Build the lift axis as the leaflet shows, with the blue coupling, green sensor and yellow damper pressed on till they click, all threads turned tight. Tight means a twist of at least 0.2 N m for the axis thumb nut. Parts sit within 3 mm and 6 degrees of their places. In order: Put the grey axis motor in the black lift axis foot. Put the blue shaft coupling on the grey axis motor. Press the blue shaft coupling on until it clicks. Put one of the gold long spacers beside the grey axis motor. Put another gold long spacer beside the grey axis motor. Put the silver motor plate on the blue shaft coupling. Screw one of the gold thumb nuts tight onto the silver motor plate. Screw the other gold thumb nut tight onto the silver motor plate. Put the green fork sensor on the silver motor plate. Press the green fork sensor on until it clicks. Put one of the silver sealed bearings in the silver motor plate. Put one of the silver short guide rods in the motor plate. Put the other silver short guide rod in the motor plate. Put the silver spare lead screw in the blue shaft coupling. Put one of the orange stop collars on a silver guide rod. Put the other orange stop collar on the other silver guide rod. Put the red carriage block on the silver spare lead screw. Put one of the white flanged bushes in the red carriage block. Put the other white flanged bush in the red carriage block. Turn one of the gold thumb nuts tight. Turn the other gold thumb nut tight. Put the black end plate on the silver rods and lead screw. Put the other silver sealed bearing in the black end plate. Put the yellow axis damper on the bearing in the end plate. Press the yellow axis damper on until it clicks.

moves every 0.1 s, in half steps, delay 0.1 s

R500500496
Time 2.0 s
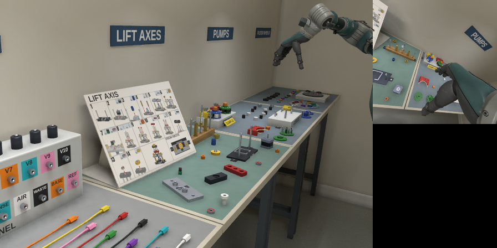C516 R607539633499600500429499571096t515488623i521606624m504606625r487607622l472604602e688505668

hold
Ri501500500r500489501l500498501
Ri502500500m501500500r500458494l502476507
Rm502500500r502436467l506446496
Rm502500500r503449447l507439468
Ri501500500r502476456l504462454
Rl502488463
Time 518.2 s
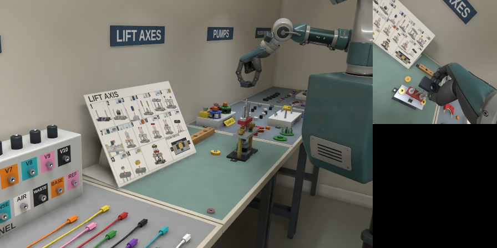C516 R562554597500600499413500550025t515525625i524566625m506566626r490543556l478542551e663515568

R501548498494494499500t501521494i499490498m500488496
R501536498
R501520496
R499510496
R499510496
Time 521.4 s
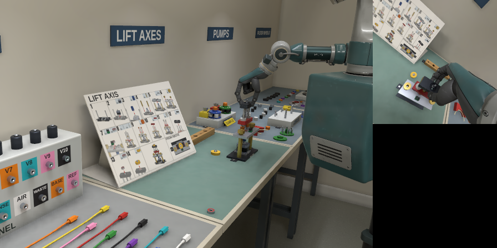C516 R563573598500600494412502547025t515526625i524566625m506565626r490543556l478542551e665522570

Rt499499500i500501500m500502500
Rt499499500i500502500m500502500
Rt499498500i500502500m500502500
Rt500495500i500505500m500507500r500499501l500499501
Ri500505500r500499504l500498504
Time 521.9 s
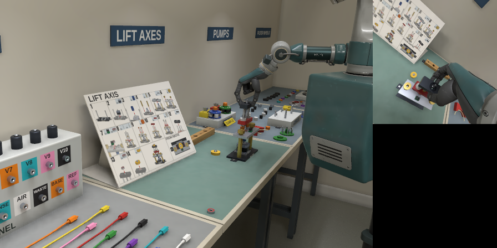C516 R563573598500600494412502547031t515523625i524569626m506568626r490543556l478542551e665522570

Rt500498500l500499503
Rm500501500r500499507l501499505
Rr500499505l501499504
Rr500499505l501499504
Rr500500502l500500502
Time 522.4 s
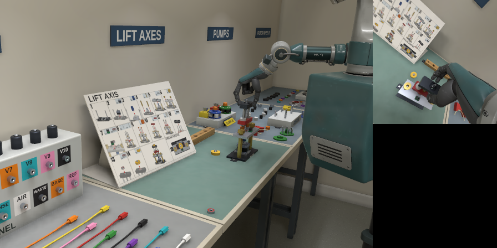C516 R563573598500600494412502547039t515520625i524573626m506574626r490541564l479539557e665522570

Rr500500502l500500502
hold
R501496496
R501488496
R499478496502500500500
R499462496
R499452496
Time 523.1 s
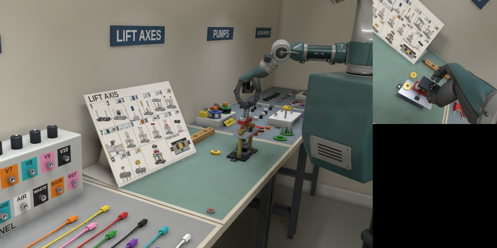C516 R563571598500600495412502547039t515520625i524573626m506574626r490541566l479539560e665521569

R499464496
hold
R499498496
hold
Rm500500499
Rt500497500i499505501m500495497
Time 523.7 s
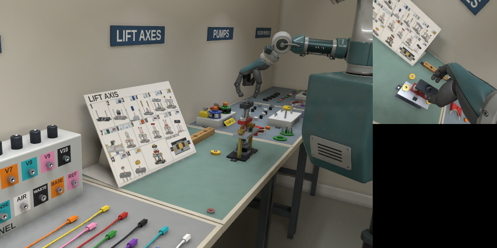C516 R563564597500600495412502547039t515520625i524573626m506574626r490541566l479539560e665519569

Rt500487501i497516501m499482487
Rt500476500i494525500m499473469
Rt500473498i493526497m500476460
Rt500480497i494517496m501488467
Ri497508498
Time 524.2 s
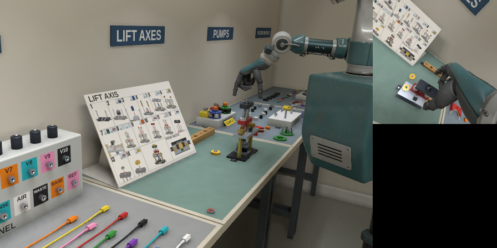C516 R563564597500600495412502547063t515495624i518601625m505544589r490541566l479539560e665519569

Rm501498493
Rm500500495
hold
hold
hold
hold
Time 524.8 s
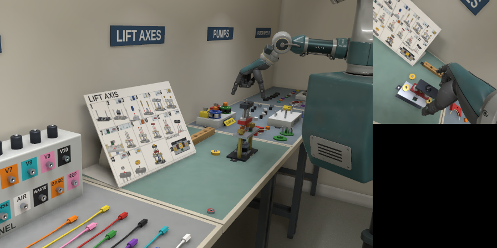C516 R563564597500600495412502547071t515488623i516606624m506543575r490541566l479539560e665519569

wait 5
R493508479500498500500t500509502i499490502
R486518456502496500500t500515502i499485502
R477530429502492500500t501515499i500484497e494496501
R471536412502490500500t500512494i500488492
R469540403500488500500t500510488i500489485
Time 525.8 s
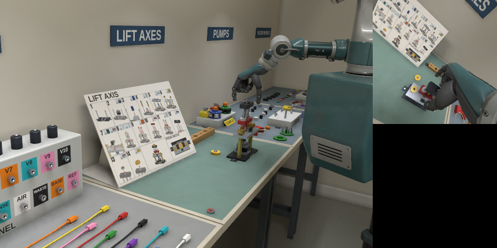C516 R560569588500600496410502544047t515503624i515588624m506543575r490541566l479539560e664519569

R468542401500488500500t501511485i501489486
R469542403500488500500t501510488i501490491
R469542403502488500500t500506495i500500499e459494510
R469542403502488500500t500504498i500499499m500500499r500500499l500500499e451494509
R468542401500488500500t501503499i501497499r500499500l501500500e445498511
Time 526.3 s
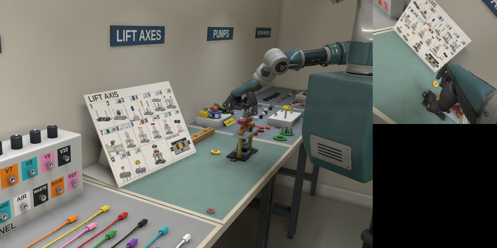C516 R551580563501600497406502534027t516517608i516576609m506543575r490541566l479539560e656518571

R469542403500488500500t501504498i501498498e437504511
R469542403500488502500i501496500e432504510
R469542403502488501500t500503499i500496499r500500499l500500499e422510508
R469542403502490500500t500506498i501492497m500500497r500500497l500500497e413516506
R469542403500490500500t500499500i499500500m500500501r500501500l499500500e410522503
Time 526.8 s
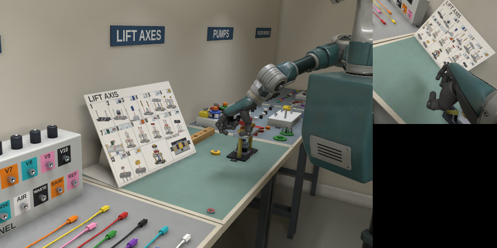C516 R543591539501600498403501523019t517522606i517571607m506543574r490540566l479539559e638518574

R469544403500488500500t500499501i500502501m500500501l500500501
R471542402502488501500
R469542403502488501500
R469542403500488500500
R469544404500488500500
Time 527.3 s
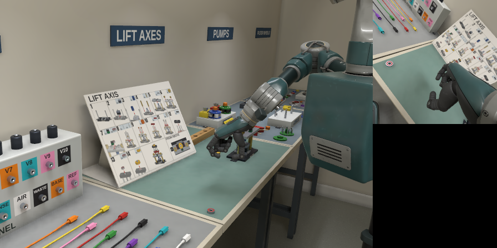C516 R535602514501600499401501513020t517522607i517571608m506543574r490541566l479539559e613525572

R469542404500488502500
R469542403502488501500
R469542403502488501500
R469542404500490500500
R475534422500492500500e439550457
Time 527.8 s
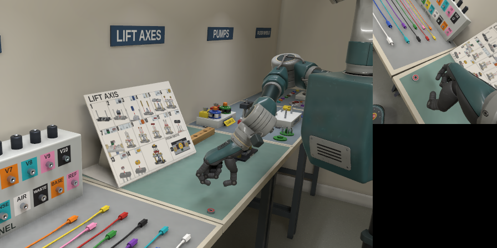C516 R527613489500600500400500503020t517522607i517571608m506543574r490541566l479539559e587537562

R482524442500492500500e464554469
R493512471e487538487
R498504490
R502500500500500502500
hold
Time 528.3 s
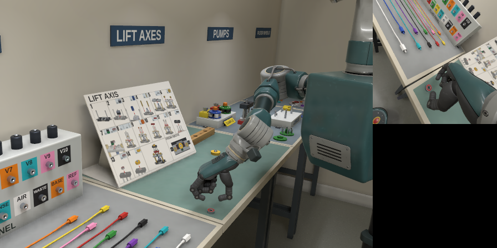C516 R524617480501600500400501499020t517522607i517571608m506543574r490541566l479539559e578546555

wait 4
R500500500
hold
hold
hold
R501512498e504526501
R500526498e512554506
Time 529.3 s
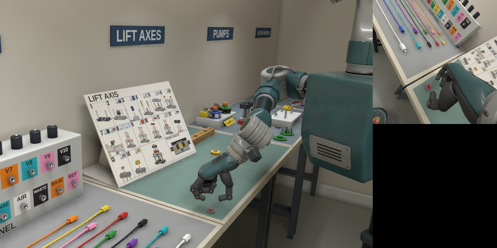C516 R524618480500600500400500499020t517522607i517571608m506543574r490541566l479539559e579546555

R500534498e515568505
R500534500e517564502
R502526500e513542501
R501516498e506520501
Re502508500
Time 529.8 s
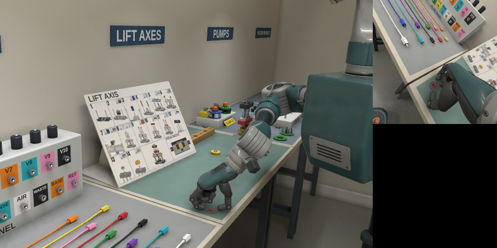C516 R524625480500600500400500499020t517522607i517571608m506543574r490541566l479539559e582560555

hold
hold
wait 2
R501502498
Rt501505500i500495500
hold
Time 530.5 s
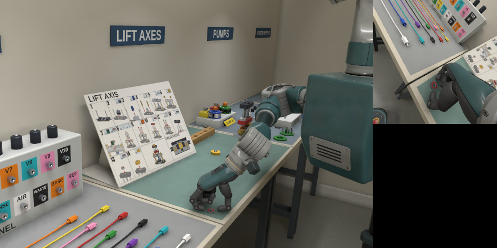C516 R524626480500600500400500499020t517522607i517571608m506543574r490541566l479539559e582561555

R500500498i500495500
Rt500502500i501495500
Ri501495500
Rt500502500i501495500
Rt500503500i500495500
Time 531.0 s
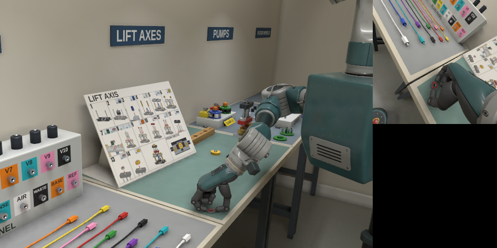C516 R524626480500600500400500499011t517528607i518564608m506543574r490541566l479539559e582561555

Rt500501500i500499500
R502502500t500501499i500498499m500500499r500500499
Rt501504497i501496497m500500497r500500497l500500497
Rl501500497
R500502498t500504498i501494498m500500497r500500497
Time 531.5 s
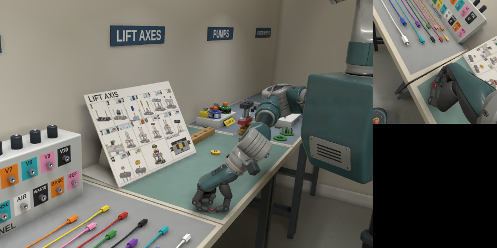C516 R524626480500600500400500499008t518530606i518562607m506543572r490541564l479539558e582561555

Rm500500497r500500497l501501497
Rm500500497
Rm500500497r500500497l500500498
Rm500500497r500500497l500500498
hold
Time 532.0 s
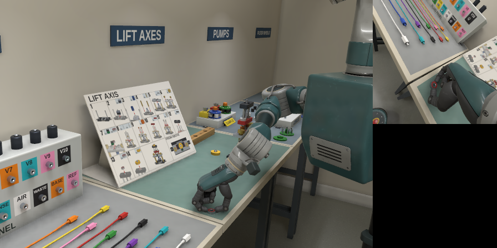C516 R524626480500600500400500499007t518530606i518562608m506543568r491540560l479540554e582561555

Rm500500497r499501497l500501498
hold
hold
R500496498m500501498r500501499l500501499
R500488498
R500482498
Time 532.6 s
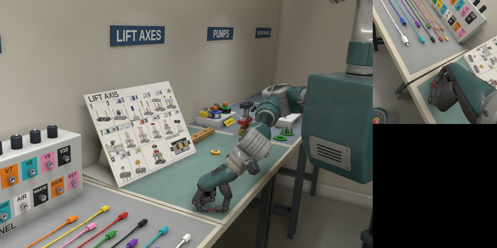C516 R524626480500600500400500499007t518531606i518562608m506544563r490542557l478541552e582561555

R503476503t499502499i501495497r500501499
R515466538m500500501r500501500
R528456574i501494497
R535452597
R535452599
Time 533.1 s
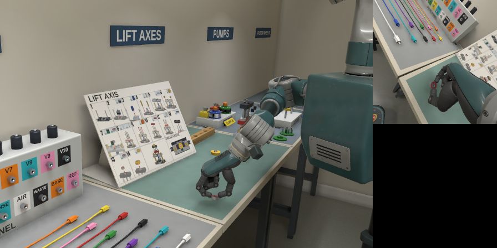C516 R527617490500600500400500499007t517530607i518561608m506544564r490543557l478542551e588555561

R535450597t500503498
R535450595
R533450595m500501499
R533452595
R533452595
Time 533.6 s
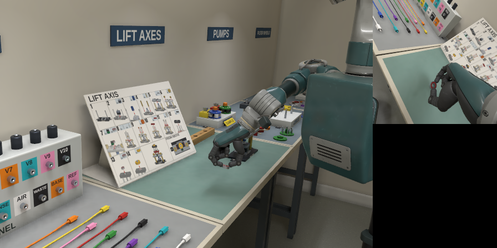C516 R536605516500600500400500499008t517530607i518561608m506545563r490543557l478542551e614541575

R533452595
R531450597500506500500
R531450597500516500500
R533450595500534500500
R533452595501550498500e561478490
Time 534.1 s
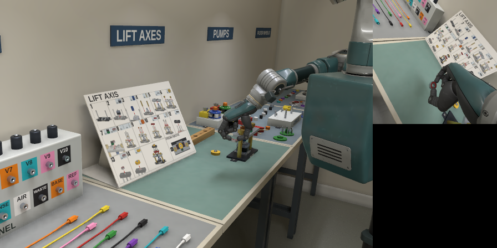C516 R546591544499600500401500511008t517530607i518561608m506545563r490543557l478542551e645530576

R533452595501560498500e551474488
R531452596501562498500
R531452596500562500500
R531452596502560500500
R533452597501560498500
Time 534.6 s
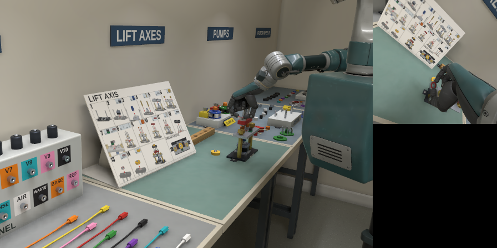C516 R554579567500600499417500556008t517530607i518561608m506545563r490543557l478542551e654526574

R533452597501562498500
R531454597502562500500e504476493
R531460596502560500500
R527476578502548500500
R519492555501536498500
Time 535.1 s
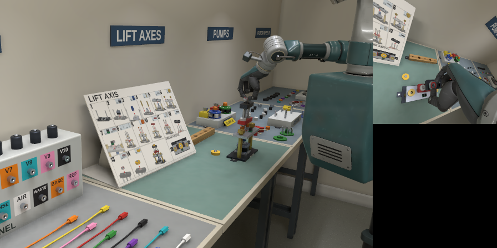C516 R562568593500600499457501590008t517530607i518561608m506545563r490543557l478542551e657521572

R508498527501518498500
R501498506502506500500
hold
R499500496
hold
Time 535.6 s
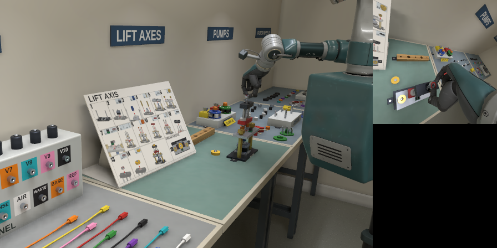C516 R564568598500600500468500595008t517530607i518561608m506545563r490543557l478542551e656520572

hold
hold
R497498495
hold
hold
hold
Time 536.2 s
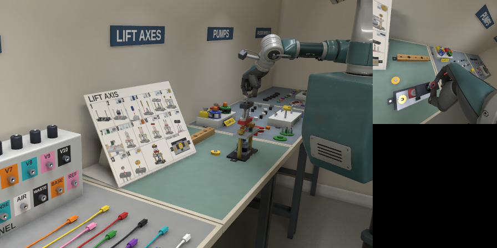C516 R564568598500600500468500595008t517530607i518561608m506545563r490543557l478542551e656520572

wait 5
R500500498495500489500
R500500498491500479500
R498500499490500474500
R498502499490500476500
R500506498494500485500
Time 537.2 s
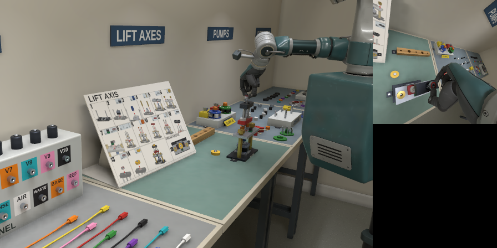C516 R564568598514599494469510595008t517530607i518561608m506545563r490543557l478542551e650518573

R501510498
R501510498
R501508498
R500506498
hold
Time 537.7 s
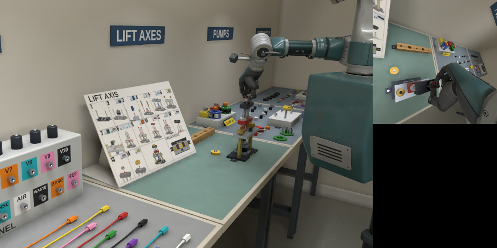C516 R565571598518598492470513594008t517530607i518561608m506545563r490543557l478542551e647518573

hold
R499498496
hold
hold
hold
R499496496
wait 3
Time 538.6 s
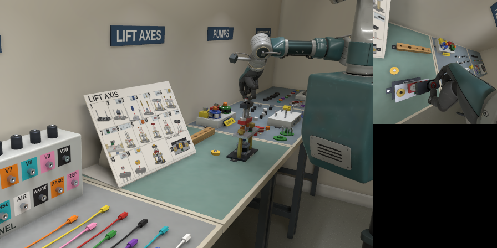C516 R565571598518598492470513594008t517530607i518561608m506545563r490543557l478542551e647518573

R501506496
R501514496
R500514498
R500510498i501496499r500500499
Rt500501499i500499499
Rt500499500i500501500r500500501
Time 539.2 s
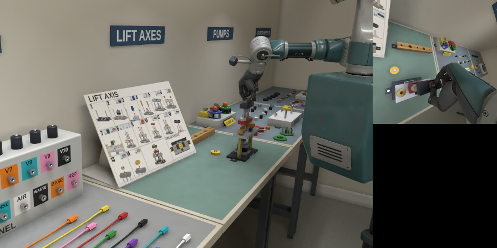C516 R565573598518598492469513594008t517530607i518561608m506545563r490543556l478542551e647519573

Rt500498500i500502500r500500501
Rt500497500i500502500
Rt500497500i500503500
Rt500496500i499506500m500499502r500500501l500499501
Rm500499505r500500503l501498503
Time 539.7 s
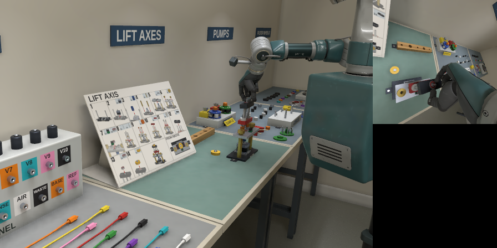C516 R565574598518598492469513594012t517528607i518563608m506545563r490542557l478541551e647520573

Ri499504500m500500506r500499504l500498505
Ri499503500m500500506r500499504
Rt500500499m500500506r499500503
Rm500499505r500500502l501500502
Rr500500502
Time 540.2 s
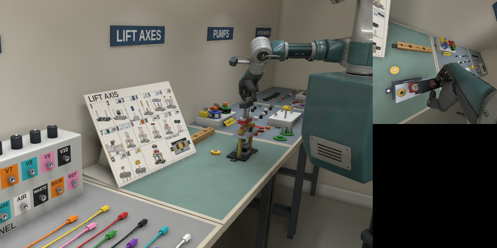C516 R565574598518598492469513594017t517525607i517570607m506544571r490542562l478539556e647519573

Rr500500502l501500502
Ri500499500l500500502
Rr500499501
R497492497500500498500r500499501
R497484497l500500501
R497470497r500499501
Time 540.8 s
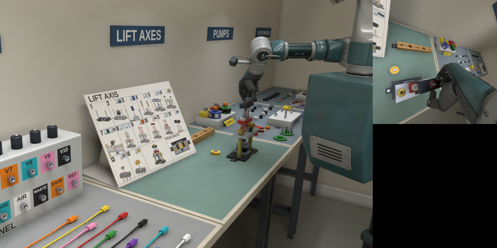C516 R564573598519598492470514594016t518525606i517569607m506544574r490541565l479539559e646519573

R500462498
R500460498
R501464498503500503500
R501476498516500517500
R504492499532500532500
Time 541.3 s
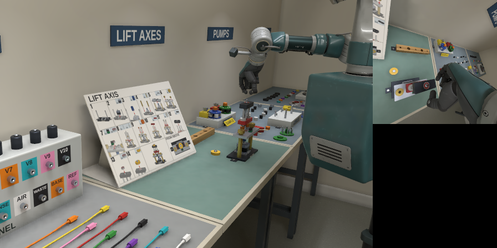C516 R564565598518598493470513594016t518525606i517569607m506544574r490540566l478539560e647516572

R506500499540500540500
R504502499540498540500
R500502498532498533500e548522493
R499502496524500525500
R499500496514500515500
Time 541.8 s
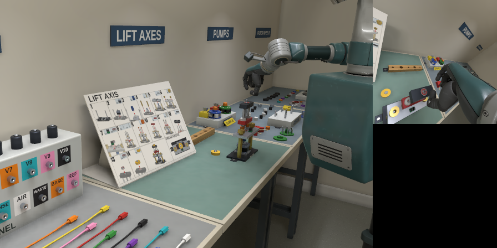C516 R564564600488597523471475592016t518525606i517569607m506544574r490540566l478539560e661522571

R499500496
hold
hold
Rt503502501i500503502m500500502
Rt524514503i499518509m500499515r500499505l501500501
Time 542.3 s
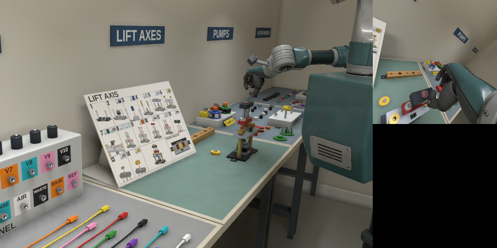C516 R564564600481594528472467590016t518525606i517569607m506544574r490540566l478539560e663523571

Rt543533497i501545507m498528546r498509535l500501516
Rt545550483i504564491m497581544r494551554l492522540
Rt524558470i507550485m499602515r493595532l482563537
Rt496551468i508526486m501578486r494595497l481578511
Rt488532478i507509492r498558477l485558489
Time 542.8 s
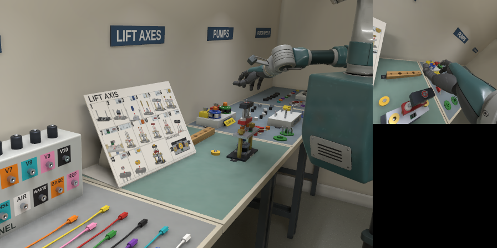C516 R564564600481594528472467590036t570582588i521636604m504630620r483608620l467578605e663523571

Rt491513491i503500500m500507494l495523486
Rt498495505i495479517m499480512r500496503l498504496
Rt494478514i491446528m499432515r502451521l502484509
Rt483464514i492421522m501404483r506409502l512442509
Rt470455503i497432508m503422455r507410463l519425480
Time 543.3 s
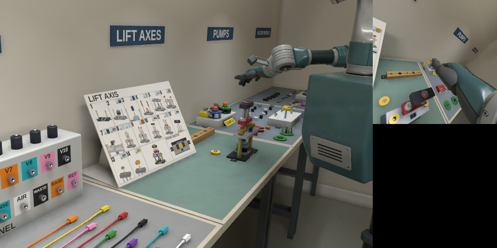C516 R564564600481594528472467590000t555590585i518606624m503601625r483614617l459608597e663523571

Rt472463495i500462498m502464454r505447451l515443460
Rt480475494r502485467l510478462
Rt490488498i500496499m500499492l503498483
Rt494496497i500497499r500500494l501500495
R500506498t497499497m500500499r500501495
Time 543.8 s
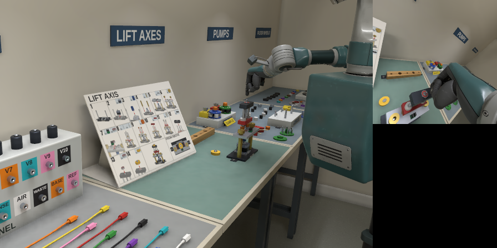C516 R564564600481594528472467590000t523545584i517550625m506544575r490540571l477539561e663523571

R500516498502500500500t499500497
R499522496t499500498
R499518496
R499512496
R499508496
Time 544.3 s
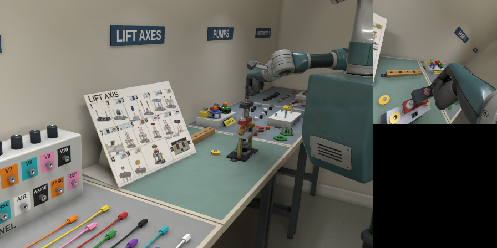C516 R564568600482594529472467590000t521544581i517548625m506544574r490541566l478539560e663524571

R501508496
R501506494
R500506492
R499506488
R500506490i500498500
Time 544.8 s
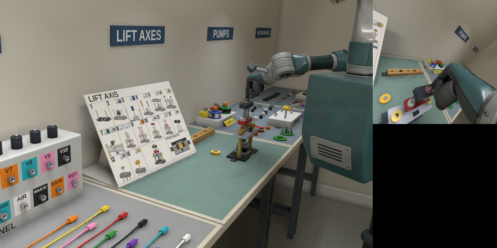C516 R564570599482594529472467590000t521544581i517548625m506544574r490541566l478539560e663525571

R501506496
R500504500
R500504500i500499500
Ri500501500
hold
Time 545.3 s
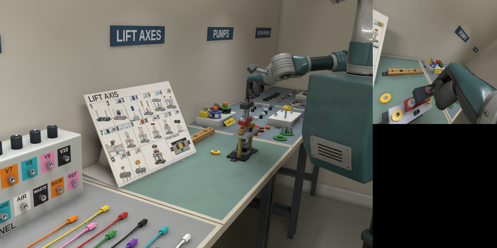C516 R564570599481594529472466590000t521544580i517547624m506544574r490541566l478539560e663526571

hold
hold
Ri500498500
R500502498
R500496498i500497499
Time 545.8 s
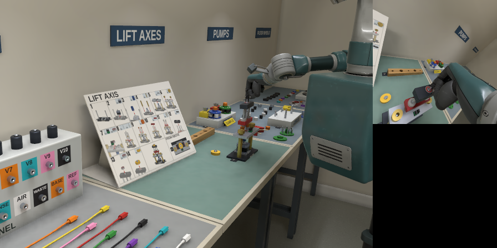C516 R564570599481594529472466590000t521544580i517548625m506544574r490541566l478539560e663526571

R500490498
R499482496i500499500
R501476496i500501501
R499472496
R499478496i500501500
